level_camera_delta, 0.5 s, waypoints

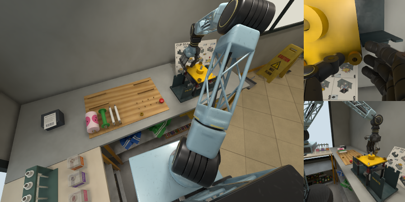R 298 661 860, 0 100 0, -98 0 -21, 38, tips 0 -32 176, 30 29 178, 0 30 178, -30 28 178. Base. Head -19 53. Camera 888, 0 80 60, 100 0 0

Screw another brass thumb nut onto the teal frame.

R500500500500396500500t500500500i500500500m500500500r500500500
